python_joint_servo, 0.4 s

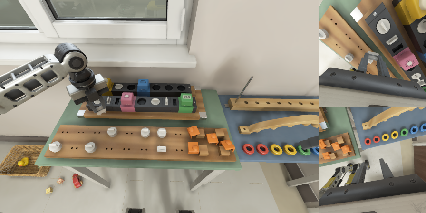R joints 82 110 -88 138 -97 76 -151, 268 -392 206, 17 0 -98, 0 -100 0, 40. L joints 52 49 -57 103 67 -98 83, 433 242 128, 0 0 -100, 61 -79 0, 25. Torso joints 454. Base. Head 2 52. Camera 116 2 540, 62 2 -78, 3 -100 0
right.servo_j([1.435, 1.915, -1.531, 2.404, -1.694, 1.327, -2.635])
right.gripper.move(0.040)
left.servo_j([0.903, 0.850, -0.993, 1.801, 1.173, -1.704, 1.455])
left.gripper.move(0.025)
torso.move(0.454)
base.move(0.000, 0.000, 0.000)
head.move(0.027, 0.900)

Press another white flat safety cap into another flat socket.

right.servo_j([1.434, 1.915, -1.532, 2.403, -1.695, 1.325, -2.636])
left.servo_j([0.986, 0.657, -0.961, 1.590, 1.108, -1.785, 2.023])
left.gripper.move(0.000)
